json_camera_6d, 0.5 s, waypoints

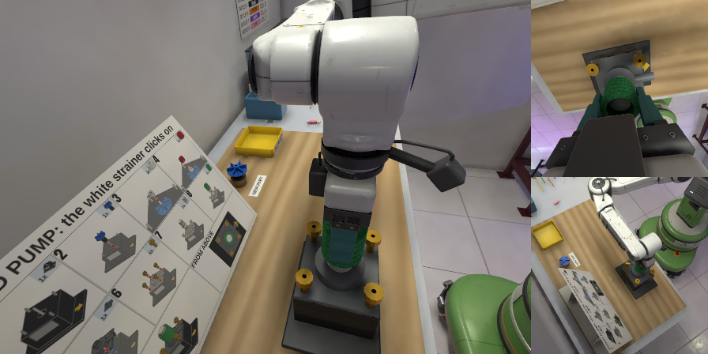R 108 78 369, 10 77 63, 29 -63 72, 59. Base. Camera 494, -10 -77 -63
{"arm": {"position": [0.108, 0.078, 0.369], "rotation": [-0.953, -0.111, 0.281, 0.286, -0.627, 0.725], "gripper": 0.059}, "base": [0.000, 0.000, 0.000]}

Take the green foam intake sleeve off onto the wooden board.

{"arm": {"position": [0.102, 0.015, 0.353], "rotation": [-0.954, -0.108, 0.281, 0.284, -0.630, 0.723], "gripper": 0.056}, "base": [0.000, 0.000, 0.000]}
